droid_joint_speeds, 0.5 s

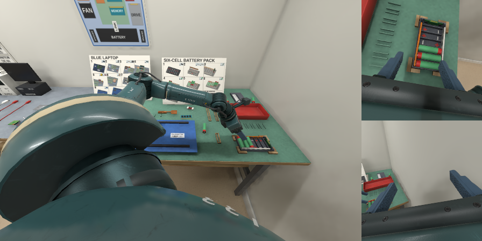R joints 30 126 -13 139 23 -12 -92, 431 -264 435, 93 35 -11, 37 -89 28, 110. L joints 73 61 -87 106 -109 39 9, 539 205 72, 52 -41 -75, -64 -77 -2, 74. Torso joints 355. Base. Head 53 42. Camera 80 66 490, 44 59 -67, 80 -60 0

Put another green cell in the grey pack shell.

[0.00, 0.00, 0.00, 0.00, 0.00, 0.00, 0.00, 0.00, -0.17, 0.66, 0.10, 0.00, 1.03, -0.03, -1.32, 0.33, 0.000, 0.000, 0.000, 0.000, 0.00, 0.00]
